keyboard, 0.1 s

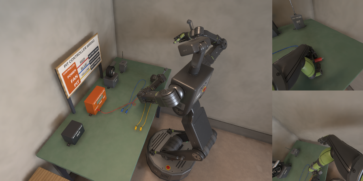R 332 714 1321, -78 62 6, 24 22 94, 96, tips 15 -12 123, 21 106 124, 4 106 125, -13 107 122, -28 104 102. L 212 1146 1309, 28 86 43, 82 2 -57, 12, tips 17 -27 106, 17 -67 108, 7 -43 74, -10 -40 66, -21 -39 60. Base. Camera 1963, 1 70 71, 100 -1 0

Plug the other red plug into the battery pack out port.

L> x1
